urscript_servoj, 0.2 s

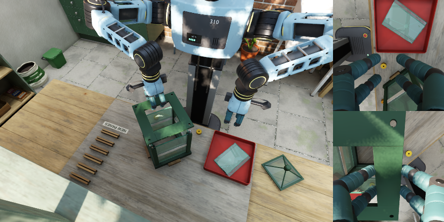R joints 110 35 -103 104 -74 86 23, 446 -102 259, -1 -1 -100, -72 -69 1, 32, tips 19 -24 130, 19 24 130, -19 24 130, -19 -24 131. L joints 127 52 -125 120 -73 75 57, 408 197 231, 0 -1 -100, 100 -3 0, 22, tips 18 19 131, 19 -19 131, -19 -19 131, -19 19 131. Torso joints 774. Camera 846 125 810, -54 -25 -80, -35 93 -5
servoj([1.9232, 0.6047, -1.7956, 1.8103, -1.2917, 1.4954, 0.3929]) # right
rq_move(183) # right
set_thumb([0.019, -0.024, 0.130]) # right
set_index([0.019, 0.024, 0.130]) # right
set_middle([-0.019, 0.024, 0.130]) # right
set_ring([-0.019, -0.024, 0.131]) # right
servoj([2.2183, 0.9089, -2.1881, 2.1007, -1.2730, 1.3113, 1.0003]) # left
rq_move(205) # left
set_thumb([0.018, 0.019, 0.131]) # left
set_index([0.019, -0.019, 0.131]) # left
set_middle([-0.019, -0.019, 0.131]) # left
set_ring([-0.019, 0.019, 0.131]) # left
set_torso([0.774])

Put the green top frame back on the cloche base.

servoj([1.8830, 0.5910, -1.8174, 1.8230, -1.3369, 1.4360, 0.4311]) # right
rq_move(217) # right
set_thumb([0.019, -0.004, 0.123]) # right
set_index([0.019, -0.006, 0.117]) # right
set_middle([-0.019, -0.006, 0.118]) # right
set_ring([-0.019, 0.007, 0.117]) # right
servoj([2.2192, 0.9104, -2.1884, 2.1022, -1.2736, 1.3108, 1.0005]) # left
rq_move(203) # left
set_index([0.019, -0.020, 0.131]) # left
